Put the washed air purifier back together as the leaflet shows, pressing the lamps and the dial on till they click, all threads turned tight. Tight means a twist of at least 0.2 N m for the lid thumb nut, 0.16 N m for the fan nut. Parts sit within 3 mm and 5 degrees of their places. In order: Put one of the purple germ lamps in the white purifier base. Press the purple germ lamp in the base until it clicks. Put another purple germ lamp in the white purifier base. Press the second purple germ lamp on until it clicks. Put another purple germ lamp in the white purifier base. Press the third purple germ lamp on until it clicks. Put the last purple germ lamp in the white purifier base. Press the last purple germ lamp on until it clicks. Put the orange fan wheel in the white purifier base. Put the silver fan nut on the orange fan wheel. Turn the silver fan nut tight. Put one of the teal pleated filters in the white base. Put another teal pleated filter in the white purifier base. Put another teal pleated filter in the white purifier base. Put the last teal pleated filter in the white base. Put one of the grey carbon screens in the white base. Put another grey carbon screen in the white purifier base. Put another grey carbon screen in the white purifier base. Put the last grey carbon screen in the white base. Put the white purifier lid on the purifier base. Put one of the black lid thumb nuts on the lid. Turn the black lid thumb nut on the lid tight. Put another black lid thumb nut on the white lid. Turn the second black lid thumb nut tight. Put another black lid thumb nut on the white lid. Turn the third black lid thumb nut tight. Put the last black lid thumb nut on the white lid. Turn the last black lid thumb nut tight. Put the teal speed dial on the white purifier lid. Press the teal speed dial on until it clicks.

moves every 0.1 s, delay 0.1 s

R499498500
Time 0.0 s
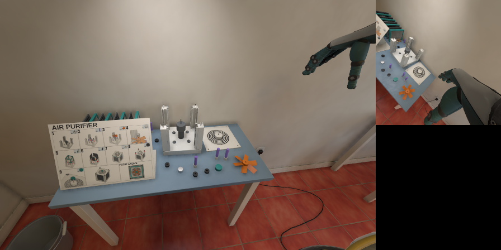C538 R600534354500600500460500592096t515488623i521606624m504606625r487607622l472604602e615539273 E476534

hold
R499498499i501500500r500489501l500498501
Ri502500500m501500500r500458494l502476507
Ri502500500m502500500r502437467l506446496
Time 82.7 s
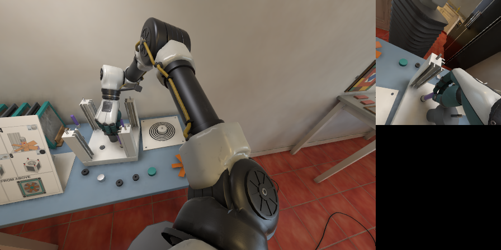C545 R435618353499600500494500400000t514538626i521554625m506548619r490541565l478539559e487528341 E436542

R500494498t500501499i501499499m500502500
R499484498t501498500i501502499m501503499
R500469498t501496500i501505500m501505499
R502457497500499500500t501484500i501516501m501518503
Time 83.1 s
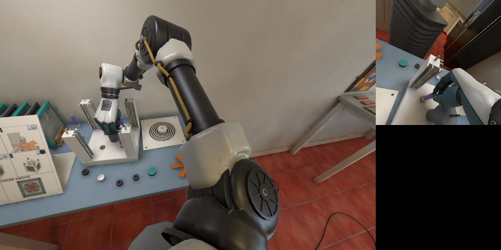C545 R435615353500600500494500400000t514538625i521552624m505549619r490541565l478539559e488526340 E436542

R504450497500497500500t501487500i502514501m500516505
R505448497500495499500i502510501m500512505
R508453495500493498500
R512463494501490498500m500502501
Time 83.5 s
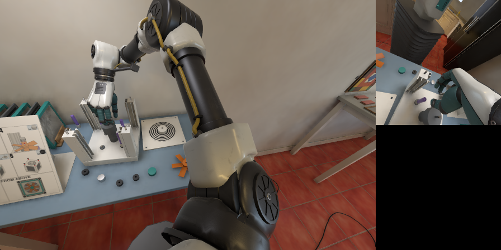C545 R436596352500600500498500400028t515525625i523568625m506566624r490541565l478539559e493517338 E436542

R517479493501487497500t500500499
R522492493500484497500m500501500
R529499494500483497500
R537499495501482497500
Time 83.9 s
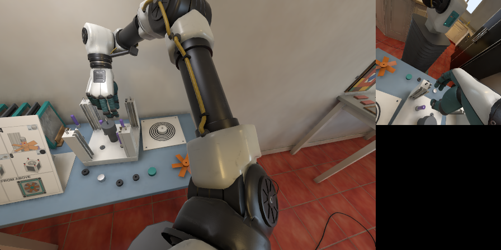C545 R443586350504600501517501401029t515524624i523569625m506568625r490541565l478539559e496511336 E436542

R544498496502482497500
R547497497502483497500
R544498497502484497500
R537500496502486497500
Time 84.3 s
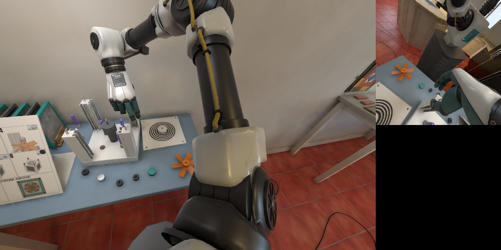C545 R461586349507600505542502409030t515524624i523569625m506569625r490541565l478539559e509509338 E436542

R522501497501490497500
R510501498501494498500
hold
hold
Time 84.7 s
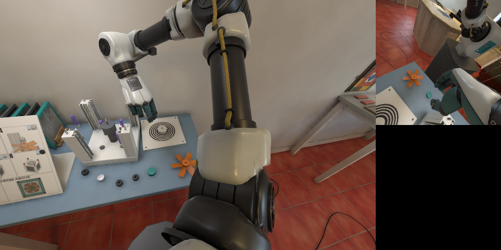C545 R471587349508599508556502417030t515524624i523569625m506569625r490541565l478539559e516509339 E436542

hold
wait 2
R501499498
hold
R501499498
